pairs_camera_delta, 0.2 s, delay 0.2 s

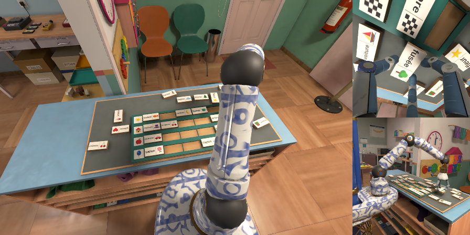R 311 -63 812, 0 61 79, -12 -78 61, 45, tips 0 -37 147, 23 16 145, -22 17 145. Base. Camera 663, 0 -62 -79

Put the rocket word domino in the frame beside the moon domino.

position x=-91 y=+19 z=-27 rotation rx=-0.1 ry=-1.0 rz=-1.3 grip=-15 thumb thumb_x=+0 thumb_y=+13 thumb_z=-3 index index_x=-5 index_y=-8 index_z=-3 middle middle_x=+4 middle_y=-9 middle_z=-3 | base forward=+0 left=+0 turn_left=+0.0
